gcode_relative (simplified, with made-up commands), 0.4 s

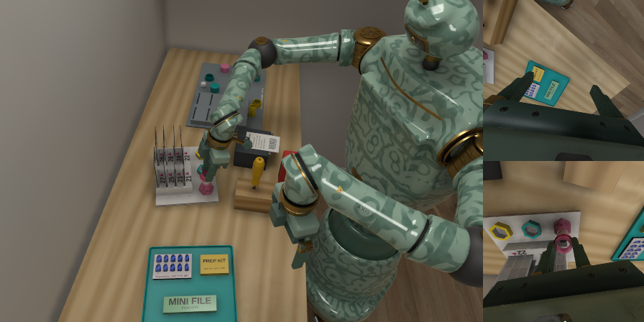R 595 -121 93, 22 1 -97, -2 100 0, 31. L 521 245 277, 0 0 -100, 0 100 0, 110. Base. Camera 788 605 955, -26 -63 -73, -95 30 8

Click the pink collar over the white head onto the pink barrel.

T1 G91 G1 X-1.1 Y-0.2 Z-9.4 A0.1 B3.6 C0.0 S0.7
